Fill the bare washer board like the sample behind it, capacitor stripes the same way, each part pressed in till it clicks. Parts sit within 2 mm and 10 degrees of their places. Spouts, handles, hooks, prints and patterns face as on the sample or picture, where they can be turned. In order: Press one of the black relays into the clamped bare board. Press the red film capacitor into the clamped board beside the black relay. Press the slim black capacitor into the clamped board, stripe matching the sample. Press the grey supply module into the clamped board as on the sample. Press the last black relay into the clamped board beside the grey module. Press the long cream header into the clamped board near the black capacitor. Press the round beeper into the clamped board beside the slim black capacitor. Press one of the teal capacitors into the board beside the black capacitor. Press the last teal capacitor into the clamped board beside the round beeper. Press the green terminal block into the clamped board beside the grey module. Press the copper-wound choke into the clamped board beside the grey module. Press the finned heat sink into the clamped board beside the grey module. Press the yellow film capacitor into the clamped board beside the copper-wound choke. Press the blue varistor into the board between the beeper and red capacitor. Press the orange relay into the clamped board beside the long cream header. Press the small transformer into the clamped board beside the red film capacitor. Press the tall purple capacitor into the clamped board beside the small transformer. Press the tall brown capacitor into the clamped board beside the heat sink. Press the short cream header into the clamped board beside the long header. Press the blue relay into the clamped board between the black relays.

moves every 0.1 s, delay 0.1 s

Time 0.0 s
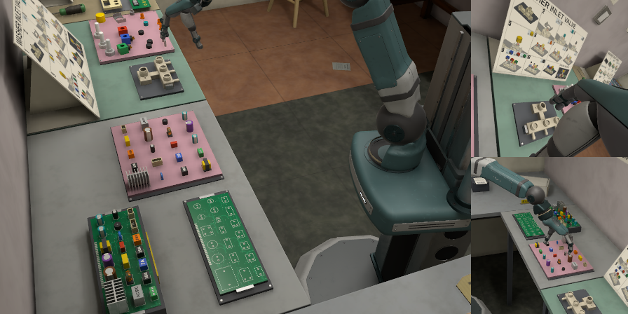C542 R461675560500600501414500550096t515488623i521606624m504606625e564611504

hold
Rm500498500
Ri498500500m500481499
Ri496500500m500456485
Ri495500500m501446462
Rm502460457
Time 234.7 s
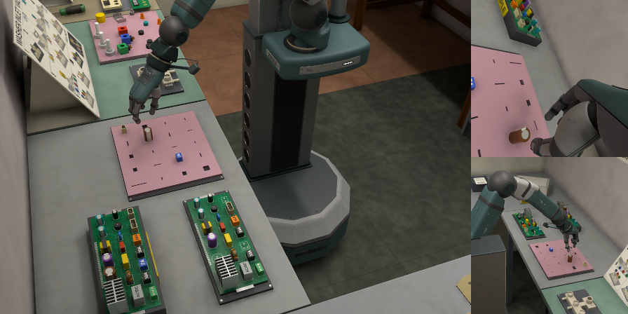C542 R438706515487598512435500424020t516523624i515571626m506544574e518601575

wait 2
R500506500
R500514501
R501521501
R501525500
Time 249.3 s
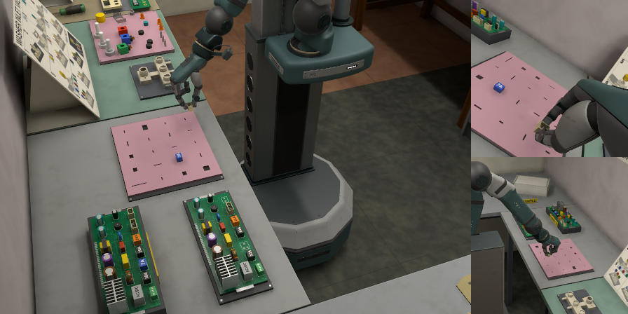C542 R468707525509598481405503469001t515536624i516558625m507545563e541591580

B554500502
B560500502
B564500502
B567500502
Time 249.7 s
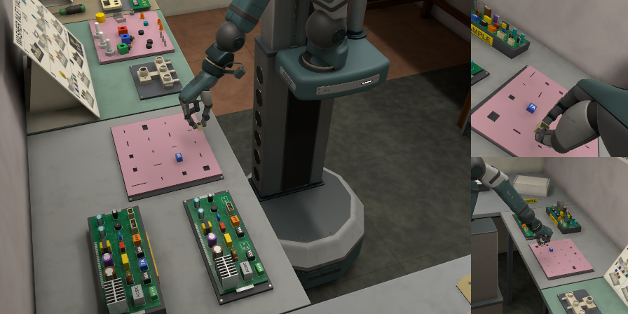C542 R476707504509598481405503469001t515536624i516558625m507545563e547591563

B567500502
B566500502
B562500502
B557500502
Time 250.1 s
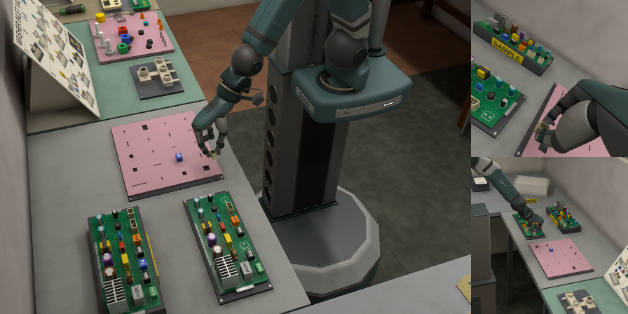C542 R486707476509598481405503469001t515536624i516558625m507545563e556591536

B550500502
B542500501
B532500501
B522500501
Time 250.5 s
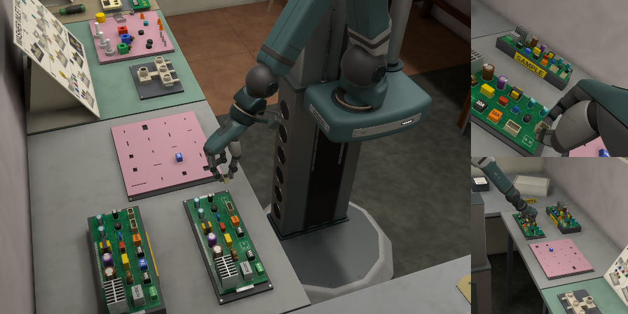C542 R493707456509598482405503468001t515536624i516558625m507545563e564591515

B510500501
hold
hold
R501500500t502511496
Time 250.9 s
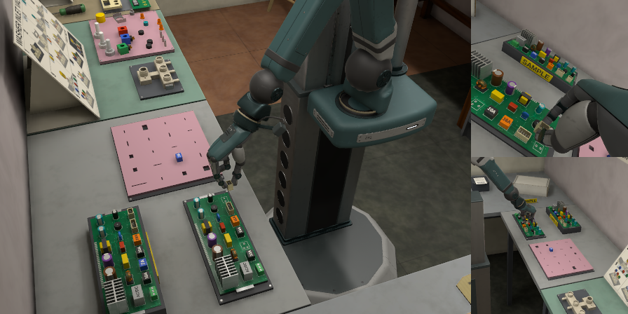C542 R494707453509598481405503468001t515536624i516558625m507545563e566591509

hold
hold
R496505507501501500500
R492512512501502501500
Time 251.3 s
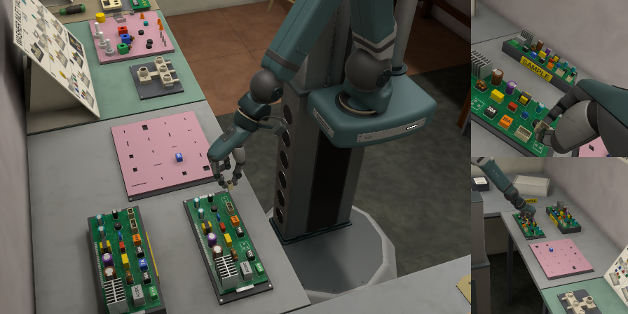C542 R494708454509598482405503468001t516536624i516558625m507545563e566592509

R492524512501502501500
R494531509
R497526505501501500500
R499516503
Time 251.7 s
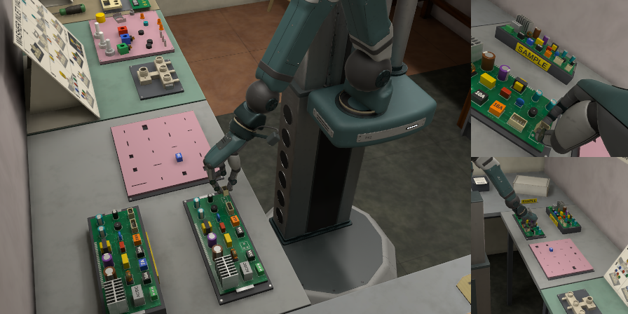C542 R492718457508598483404503470001t516536624i516558625m507545563e557595505

R500509502
R499505501
R499503500
R500502500
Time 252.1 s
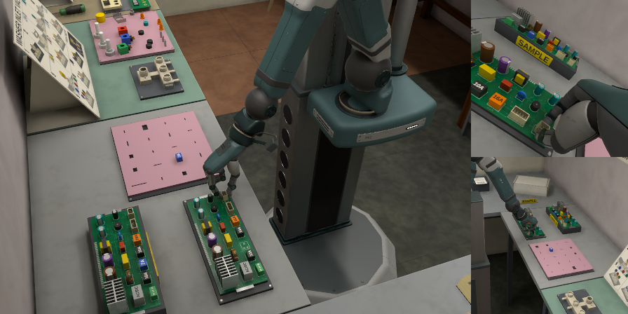C542 R491721458508598483404503471001t516536624i516558625m507545563e555596504

R501502500499500501500
R501501499498500502500
R501501500
hold
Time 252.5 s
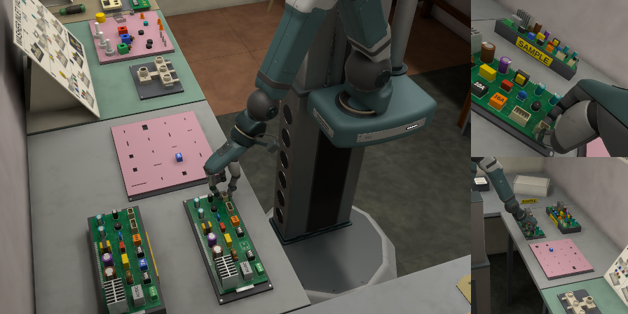C542 R492722458506598481404500471001t516536624i516558625m507545563e554596504

hold
R500503500t501514495i502487495
R501506500t503523491i504478490m500500501
R501509500t503528487i505473486
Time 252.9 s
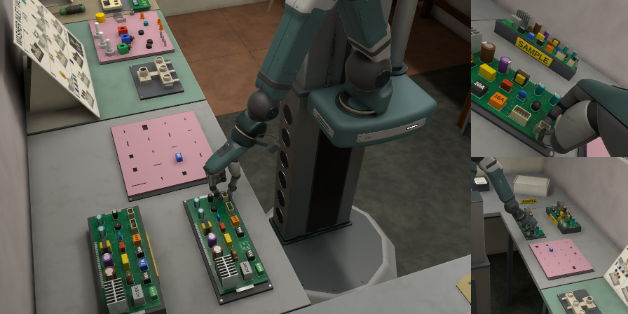C542 R492722458506598481404500471000t516536624i516557625m507545563e554596503

R501511501t503528487m500500499
R501510501t503528487i505473487m500500499
R501509500
R501503500
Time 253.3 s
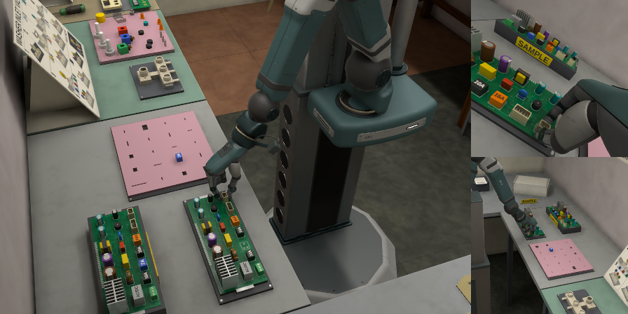C542 R492723458505598481404499471000t517537623i517557625m507545563e553596503

R500497499
R500497499
hold
R500498500
hold
Rt502522491i503478490
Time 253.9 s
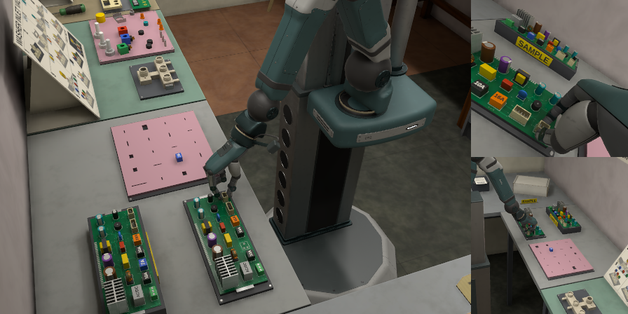C542 R492722458506598481404500471000t516537623i517557625m507545563e554596504

R500499500t501508498i501492498
Rt500499500i499501500
R501500499t499497500i498503500
R501499499i499503499
R500491500
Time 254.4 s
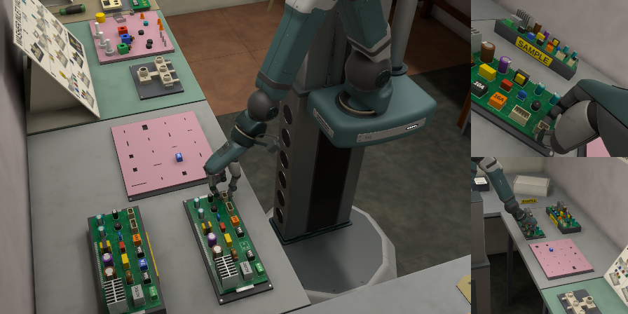C542 R492722458506598481404500471003t516534624i517560626m507545563e554596503

R499481501500500500500i500501500
R495468506501500501500t500498500m500499503
R489462513503500501500t499494500i499505500m500500504
R478472527506500502500i499505500m500498505
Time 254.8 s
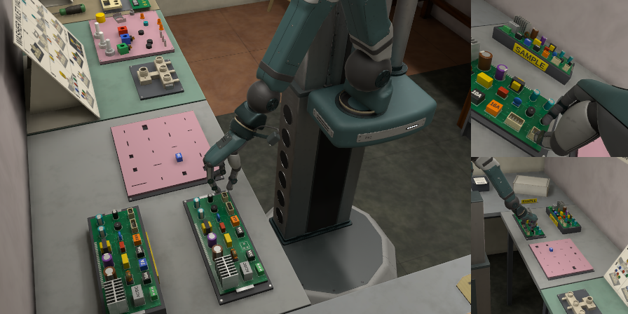C542 R491714459505598482404500471006t516533624i516562625m507545563e560593508

R466487540509500504500m500499506
R460498546511499504500m500501504
R459504548511499503500m500501504
R461506547511499503500
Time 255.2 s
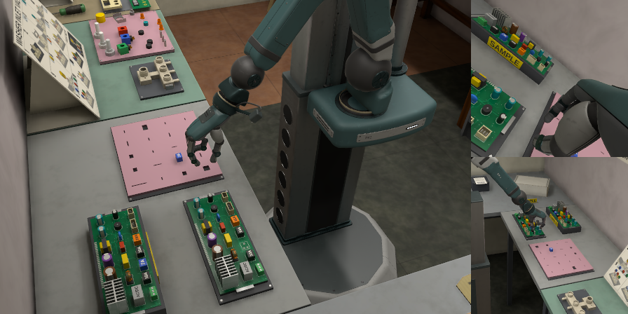C542 R478706473501600494405499470013t515527624i516567625m507544570e562592512

R464506544510498503500
R473505534508498502500m499500502
R482504523505499501500
R491502513
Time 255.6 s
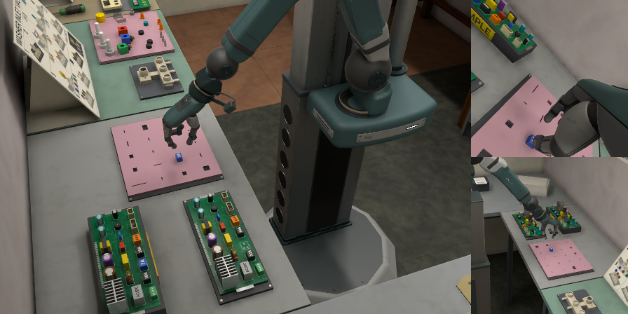C542 R463709492498600508405500468013t515527624i516567625m506544573e552595514

R497501506501500501500m500500501
hold
hold
R500507501
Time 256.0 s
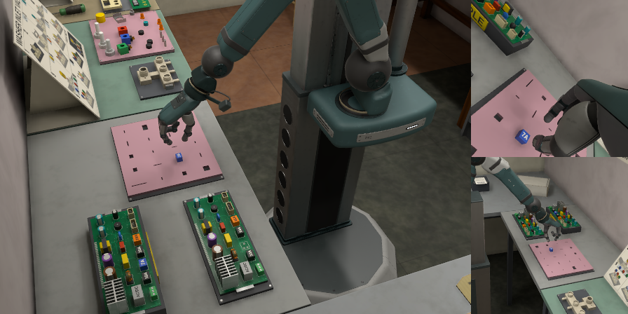C542 R461709494497600509405500468013t515527624i516567625m506544574e551595515

R500516502
R500524501
R500528501
R500523500
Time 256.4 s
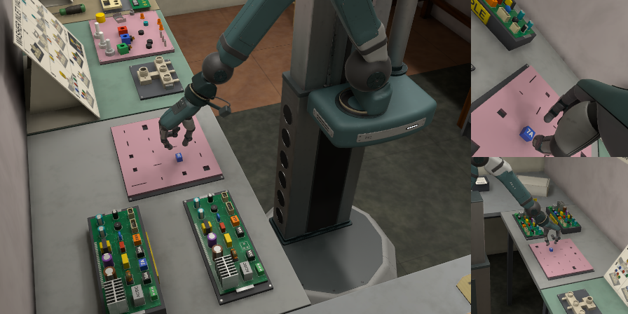C542 R461715494497599509405500468013t515527624i516567625m506544574e547597514

R500515500t500503500i500496500
R500508500
R500504500i500496500
Rt500503500i500496500
